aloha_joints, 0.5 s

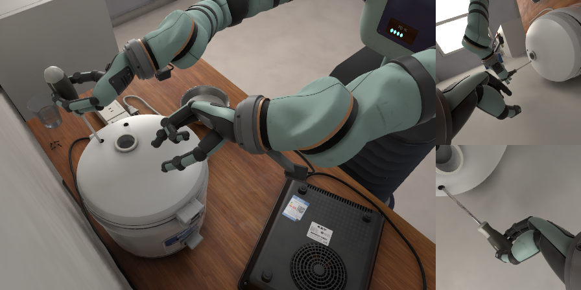R joints 74 38 -36 71 21 -67 -15, 766 -269 398, 65 -75 -14, 75 66 -9, 23, tips 13 20 104, 20 56 106, 5 55 105. L joints 127 24 -136 47 35 37 19, 724 -47 427, 85 -25 -47, 28 96 0, 15, tips 13 -20 104, 13 -59 105, 5 -37 62. Torso joints 242. Camera 834 185 778, -39 -45 -80, -76 65 1
[2.211, 0.419, -2.379, 0.825, 0.618, 0.641, 0.328, 0.19, 0.013, -0.020, 0.104, 0.013, -0.059, 0.105, 0.005, -0.037, 0.062, 1.289, 0.667, -0.621, 1.242, 0.373, -1.166, -0.256, 0.29, 0.013, 0.020, 0.104, 0.020, 0.056, 0.106, 0.005, 0.055, 0.105, 0.242]

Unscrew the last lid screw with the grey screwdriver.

[2.214, 0.420, -2.377, 0.831, 0.620, 0.637, 0.327, 0.19, 0.013, -0.020, 0.104, 0.012, -0.059, 0.105, 0.005, -0.037, 0.063, 1.511, 0.366, -0.638, 0.705, 0.095, -1.422, 0.029, 0.11, 0.015, 0.038, 0.100, 0.019, 0.045, 0.103, 0.005, 0.049, 0.103, 0.243]
